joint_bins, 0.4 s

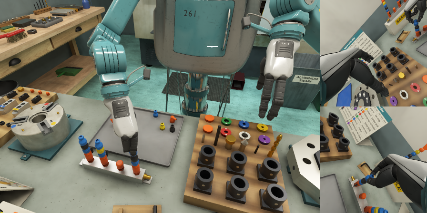R joints 48 19 -44 82 38 -68 9, 569 -101 146, 0 0 -100, 87 50 0, 2, tips 15 36 124, 16 60 125, 7 45 63. L joints 39 40 -37 134 31 -105 53, 417 193 248, 0 0 -100, -100 0 0, 96, tips 15 12 123, 21 -106 124, 4 -106 125. Torso joints 431. Base. Camera 844 64 533, -74 -23 -63, -28 96 -2

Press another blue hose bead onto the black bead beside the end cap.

122 127 126 121 126 139 125 0 128 128 128 128 128 128 128 128 128 128 128 128 127 128 128 128 255 128 128 128 128 128 128 128 128 128 128 128 128 128
